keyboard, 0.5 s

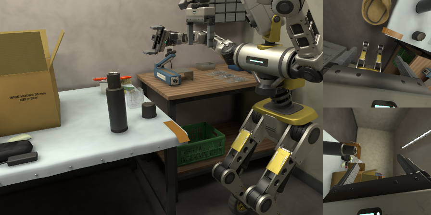R -62 116 1246, -55 -7 -83, 33 -94 -13, 110. L 136 106 968, 0 100 0, -47 0 88, 110. Camera 500, -2 34 94, 100 5 0

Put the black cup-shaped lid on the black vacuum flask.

R> a36 f115 w8 k29 e19 l52
